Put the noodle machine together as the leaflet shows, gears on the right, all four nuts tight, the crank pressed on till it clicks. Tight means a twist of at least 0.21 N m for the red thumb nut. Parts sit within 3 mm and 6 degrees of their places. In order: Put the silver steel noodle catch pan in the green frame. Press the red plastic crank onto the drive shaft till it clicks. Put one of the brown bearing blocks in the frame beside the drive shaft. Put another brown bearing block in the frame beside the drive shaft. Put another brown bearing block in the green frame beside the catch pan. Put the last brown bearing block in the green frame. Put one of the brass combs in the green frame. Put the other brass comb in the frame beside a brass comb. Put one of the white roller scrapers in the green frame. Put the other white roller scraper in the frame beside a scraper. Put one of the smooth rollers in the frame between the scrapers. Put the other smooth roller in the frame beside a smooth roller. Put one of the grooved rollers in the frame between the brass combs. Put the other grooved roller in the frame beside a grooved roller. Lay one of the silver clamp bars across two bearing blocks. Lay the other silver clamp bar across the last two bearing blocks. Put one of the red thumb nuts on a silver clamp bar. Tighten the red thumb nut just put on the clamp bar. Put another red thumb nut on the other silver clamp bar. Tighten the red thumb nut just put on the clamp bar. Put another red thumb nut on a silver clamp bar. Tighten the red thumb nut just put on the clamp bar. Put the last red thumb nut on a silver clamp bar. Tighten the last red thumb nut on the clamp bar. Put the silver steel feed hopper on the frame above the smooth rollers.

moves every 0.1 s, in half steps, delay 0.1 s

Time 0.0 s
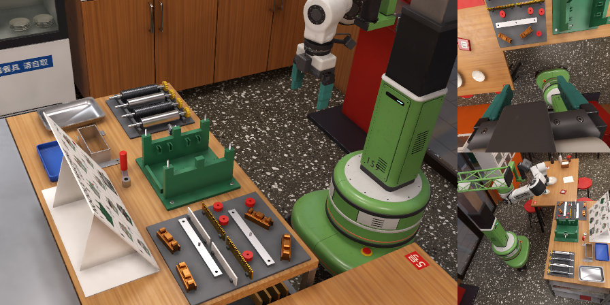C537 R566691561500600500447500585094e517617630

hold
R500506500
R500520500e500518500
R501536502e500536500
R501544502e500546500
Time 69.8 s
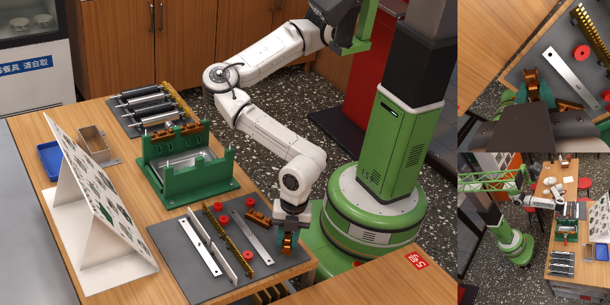C537 R559774515500600500401500511025e511699584

R477386516500510500500e470434520
R457392531500516500500
R438404545500524500500
R422424558502530499500
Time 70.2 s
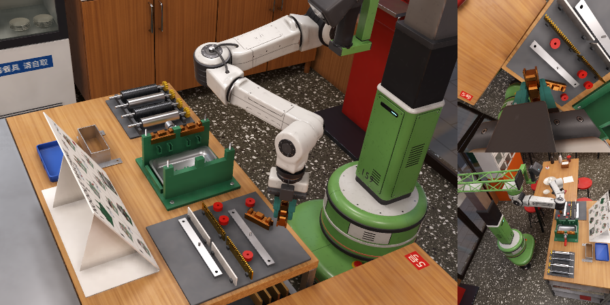C537 R553751520500600499402500520025e505687589

R410442566502536499500e460464593
R403460570501538502500e464474601
R400474572501540502500e472484607
R401486573502540499500e479490608
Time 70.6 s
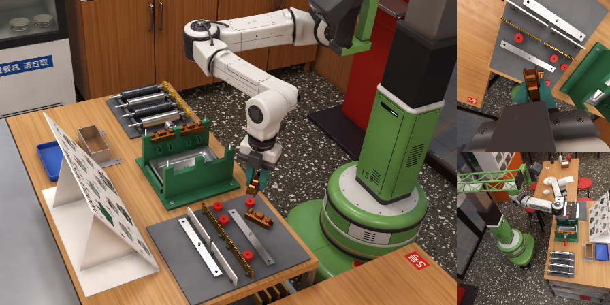C537 R537741532500600499409500541025e496680608

R399494574500540500500e486494608
R399500574500540500500e493498605
R399502574500540500500e500500597
R400508572501538502500e504502588
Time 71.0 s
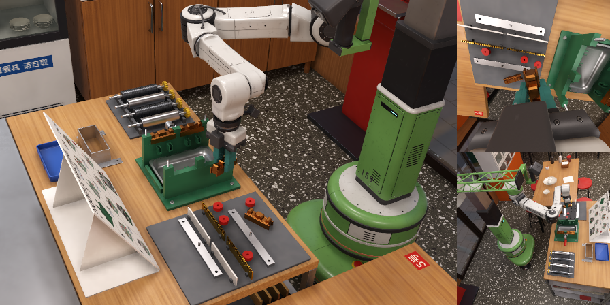C537 R513740550500600500427501568025e493679631

R403514570501536502500e508502581
R417518561500532500500e510506563
R433522550500528500500e510514551
R455526534500518500500e508518529
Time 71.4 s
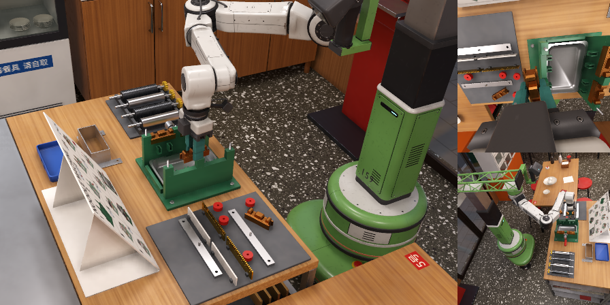C537 R494743563500600500446500584025e495680648

R474528520501510502500e505514513
R488522508e502510504
R498514501e501506502
R500506500
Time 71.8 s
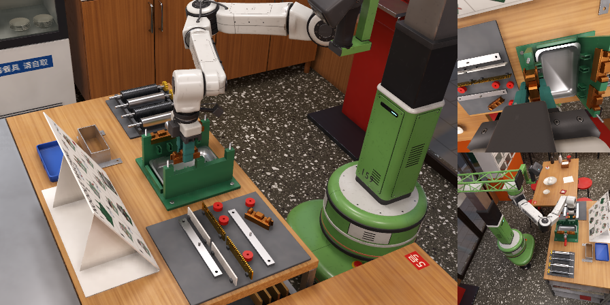C537 R489749567499600500452499588025e496683653

hold
hold
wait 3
R502500499
R499504498499500498500
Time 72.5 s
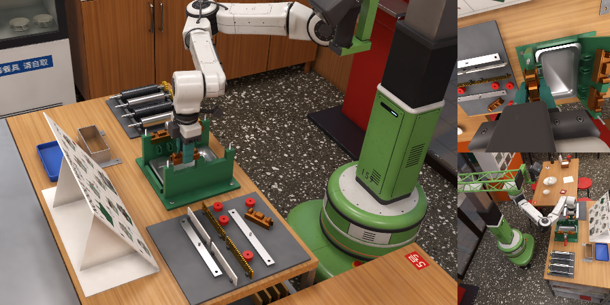C537 R489750567499600500452500588025e496684653

R499508498
R497506499
R499504498
R502500499
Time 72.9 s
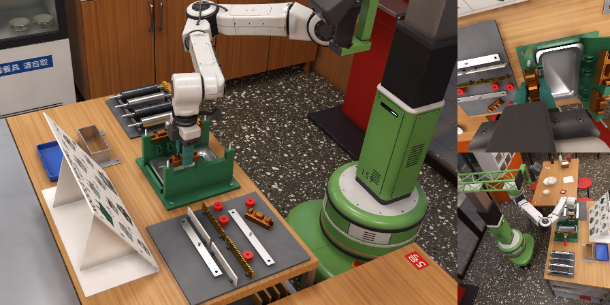C537 R489751567500600500452500588025e496685652

R504500500
R502498504
R500500504
R497500504
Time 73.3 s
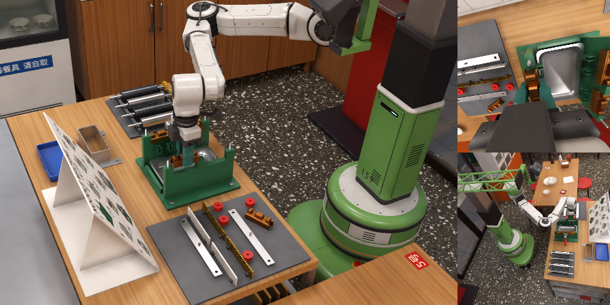C537 R489752567500600500452500588025e496685652

R496500502
R499500498
R500500496
R505500497
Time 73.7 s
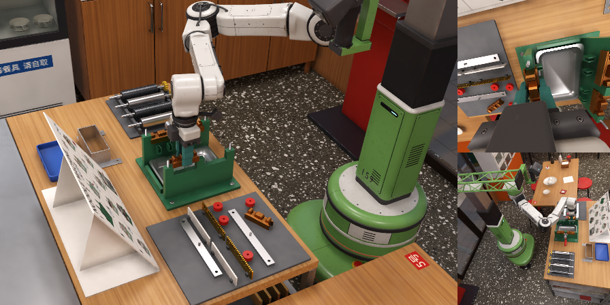C537 R489752567500600500452500588025e497686653

R505500502
R503504501
R501508502
R501510502
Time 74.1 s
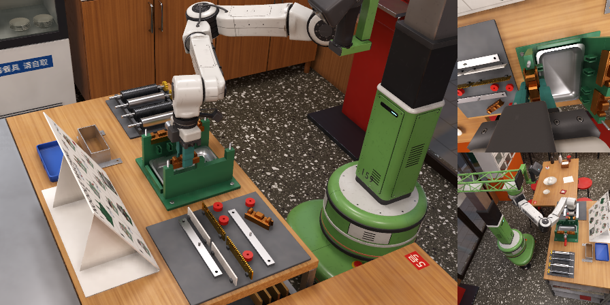C537 R489753567500600500452500588025e497686652

R501508502
R501508502
R502508499
R502510499
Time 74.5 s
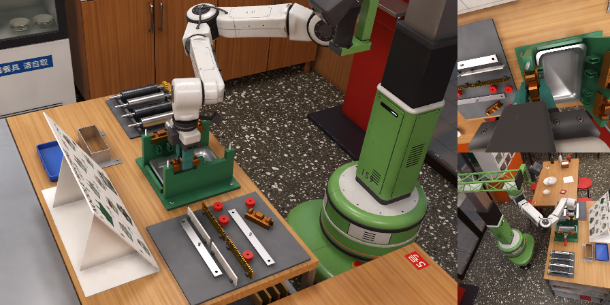C537 R489755567500600500452500588025e497687652

R502510499
R501508502
R501508502
R501508502
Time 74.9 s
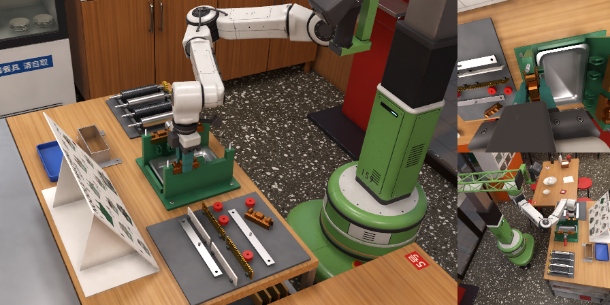C537 R489758567500600500452500588025e497689652

R503508501
hold
hold
R500498500
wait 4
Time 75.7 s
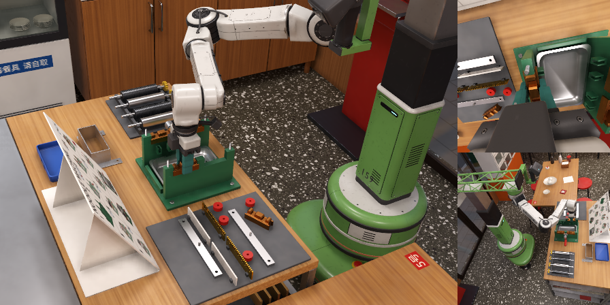C537 R489759567500600500452500588025e497690652

R500500500500500500515
hold
hold
hold
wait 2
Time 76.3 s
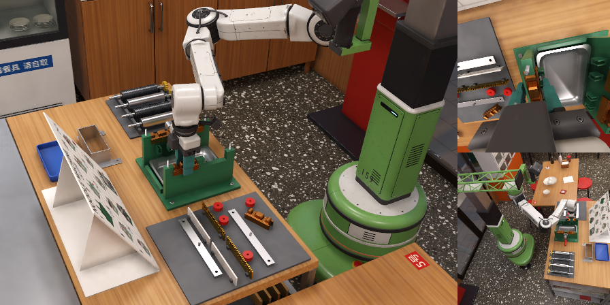C537 R489759567500600500452500588040e497690652

R501490502
R503472501
R508450498500494500500
R519428493500482500500
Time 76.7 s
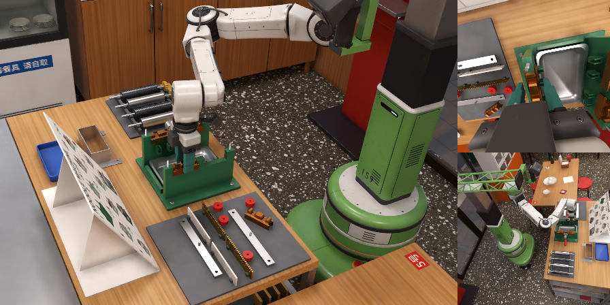C537 R489757567500600500452500588040e497689652

R537424484500462500500e490452485
R559442470500436500500e489458470
R576466463502418499500e489468456
R581482461500410500500
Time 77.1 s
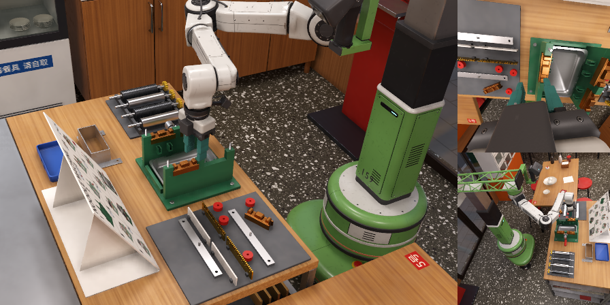C537 R498742562500600500425500566040e495680650

R581490461499410498500
R581494461499412498500
R583498460500412500500e496492435
R584504462500412500500e498492434
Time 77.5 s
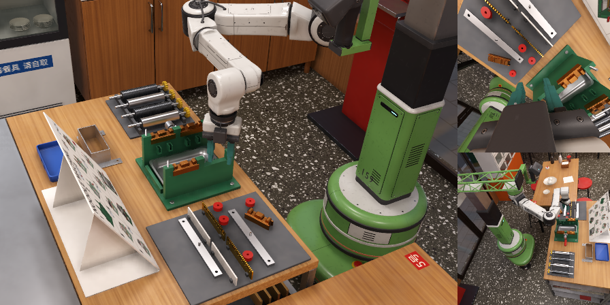C537 R515740554500600500400501506040e494678639

R582514463500412500500e501504432
R581526461500412500500e504510428
R577546463500416500500
R570568466500422500500
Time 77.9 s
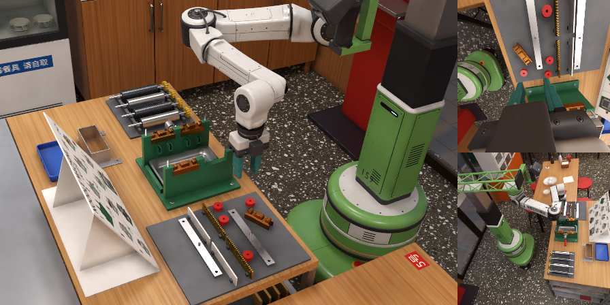C537 R533745546500600500417500445040e494678624

R556584474499440498500
R535584484499464498500
R515570494498484501500
R505552497498494501500e506526495
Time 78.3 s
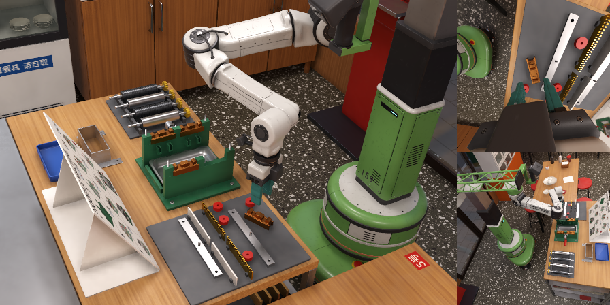C537 R542761541501600501443501418040e496688613

R502534499
R500520500
R500510500
hold
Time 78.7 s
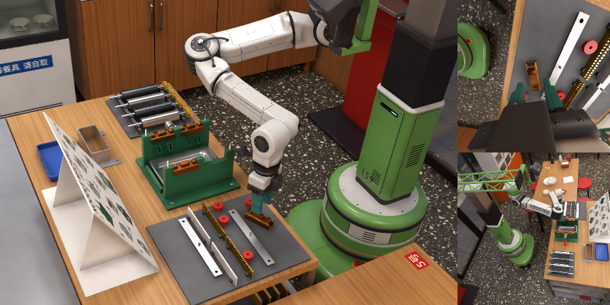C537 R543768541500600500444500417040e498692612

hold
hold
R499516503
R498532501500502500500
R498546501
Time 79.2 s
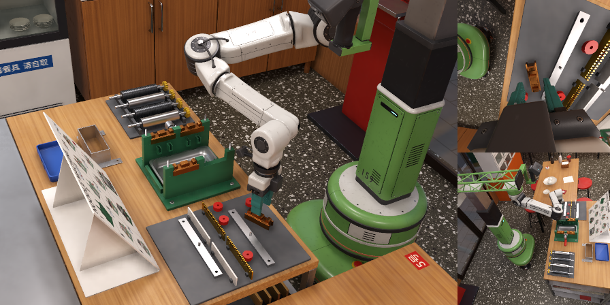C537 R543770541500600500444500417040e498693612

R500548500
R501542502
R500528500
R500514500
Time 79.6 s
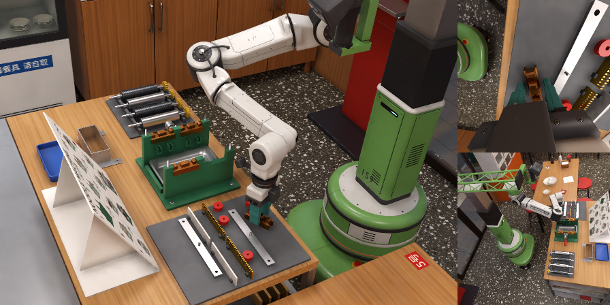C537 R543778541501600500443500418040e499699612

R500504500
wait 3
R500498500500500500460
hold
R500500500
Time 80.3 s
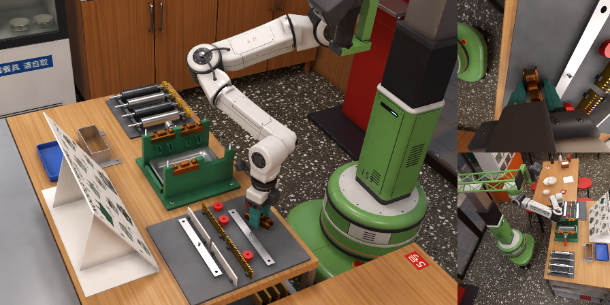C537 R543781541500600500443500418040e500700612

R500500500
hold
hold
hold
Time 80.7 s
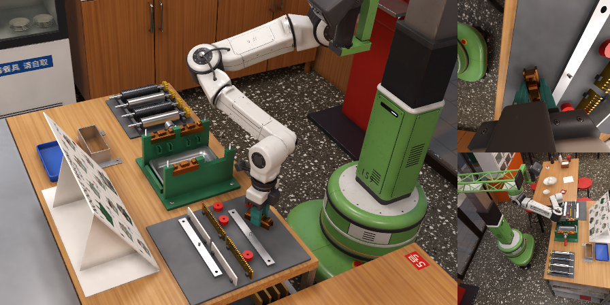C537 R543781541500600500443500418025e500700612

hold
R500488500
R500470500e494476496
R500440500
R499410503500498500500
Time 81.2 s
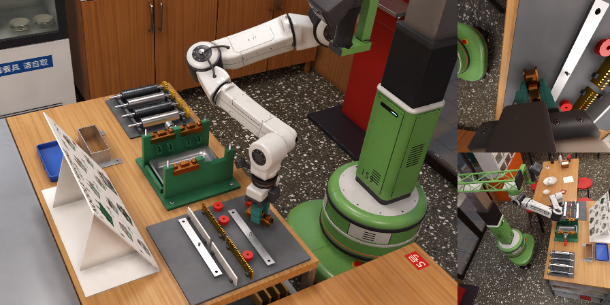C537 R542779541500600500443500418025e499699612

R493388508501492502500
R484376517500484500500
R471380535500472500500e479410547
R452394556500456500500e483412572
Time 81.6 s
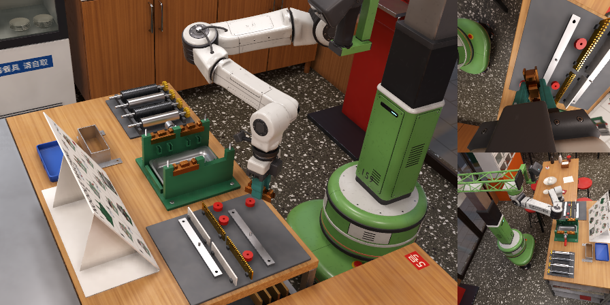C537 R541757543500600500448500415025e496685615

R436420573502438499500e486424599
R421452588502424499500
R415480593501418502500
R414498596501420502500
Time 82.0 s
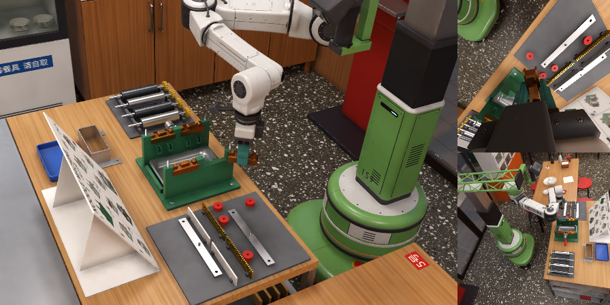C537 R526740559500600500494500400025e493670635

R423514587501428502500e520484609
R437526570500440500500
R459534548500458500500
R480534526500476500500
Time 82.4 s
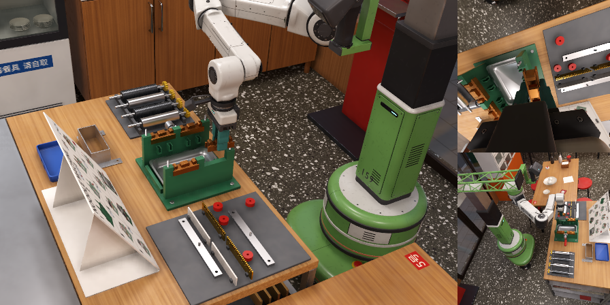C537 R512744576500600500541500409025e497667658

R492526511
R497516504
R500508500500500500500
hold
